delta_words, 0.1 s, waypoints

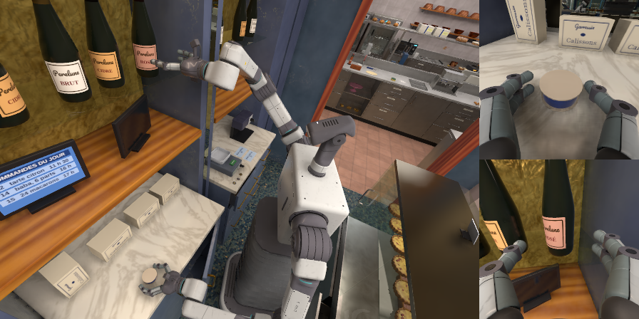R -207 275 794, -85 6 52, 52 1 85, 105, tips 0 -61 145, 12 60 147, -12 61 146. L -246 1092 373, -92 27 27, 28 0 96, 80, tips 0 49 146, 12 -47 147, -12 -48 147. Camera 2013, 10 66 74, 99 -15 0

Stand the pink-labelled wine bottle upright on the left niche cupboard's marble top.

R left 10 away 5 tipaway 0 open 1t500500500i500499500m500500500 L right 5 up 15 tipaway 0 open 6t500504500i500495500m500496500
